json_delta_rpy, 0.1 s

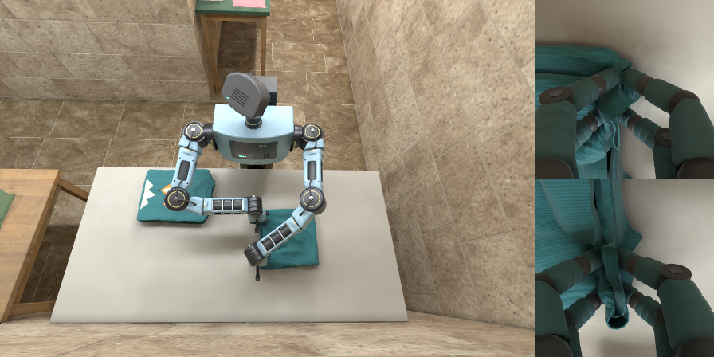R 342 24 20, 0 7 -100, 5 -100 -7, 2, tips 19 -23 129, 19 -4 128, -19 -1 129, -19 -19 130. L 538 31 18, 0 8 -100, 4 -100 -7, 0, tips 19 5 130, 19 -11 131, -19 -21 129, -19 -3 128. Base. Camera 652 33 1226, -40 3 -91, -1 100 3

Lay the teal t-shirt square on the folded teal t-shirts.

{"right": {"position": {"x": 0.1, "y": -0.1, "z": 3.1}, "grip": 0.00}, "left": {"position": {"x": 0.1, "y": 0.0, "z": 2.7}}}
